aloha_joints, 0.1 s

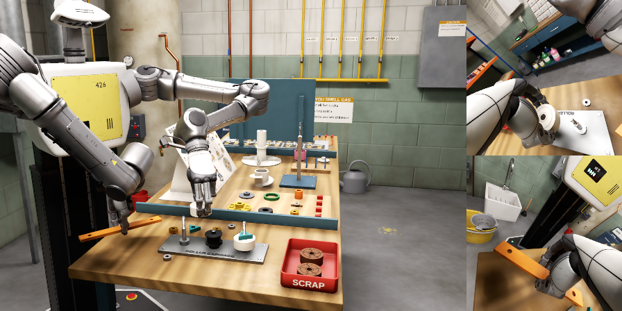R joints 101 37 -128 100 -31 55 48, 425 -80 853, 0 0 -100, -98 20 0, 23, tips 15 30 134, 26 69 135, 6 69 135, -11 47 60. L joints 68 56 -84 132 34 -67 79, 559 85 903, 0 0 -100, -91 41 0, 48, tips 13 -18 134, 26 -82 135, 7 -83 135, -11 -46 60. Torso joints 694. Base. Camera 1366 -557 1324, -70 67 -26, 69 72 -1
[1.188, 0.972, -1.465, 2.299, 0.597, -1.178, 1.377, 0.46, 0.013, -0.018, 0.134, 0.026, -0.082, 0.135, 0.007, -0.083, 0.135, -0.011, -0.046, 0.060, 1.759, 0.652, -2.241, 1.742, -0.540, 0.965, 0.837, 0.22, 0.015, 0.030, 0.134, 0.026, 0.069, 0.135, 0.006, 0.069, 0.135, -0.011, 0.047, 0.060, 0.694, 0.000, 0.000, 0.000]

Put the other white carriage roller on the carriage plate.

[1.231, 0.956, -1.462, 2.305, 0.655, -1.116, 1.272, 0.31, 0.014, -0.040, 0.130, 0.025, -0.072, 0.133, 0.007, -0.071, 0.132, -0.011, -0.046, 0.060, 1.760, 0.653, -2.241, 1.743, -0.540, 0.965, 0.837, 0.08, 0.014, 0.050, 0.128, 0.024, 0.058, 0.132, 0.006, 0.061, 0.132, -0.011, 0.046, 0.061, 0.694, 0.000, 0.000, 0.000]
